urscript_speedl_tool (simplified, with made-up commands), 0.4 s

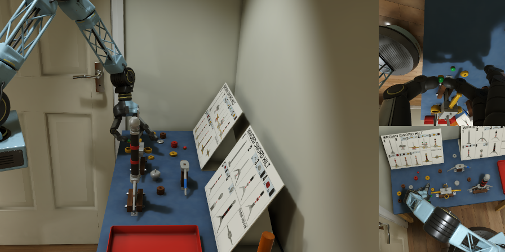R -231 723 1592, 14 94 -32, 97 -6 23, 8, tips 0 -19 158, 30 104 172, 0 12 159, -30 111 168. Camera 791, 2 37 93, 100 -4 0

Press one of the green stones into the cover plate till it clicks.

speedl(in_tool([-0.150, 0.052, -0.072, 0.17, -0.03, 0.47]), a=5)
rq_move(255)
set_thumb([0.000, 0.000, 0.000])
set_index([0.000, 0.000, 0.000])
set_middle([0.000, 0.000, 0.000])
set_ring([0.000, 0.000, 0.000])
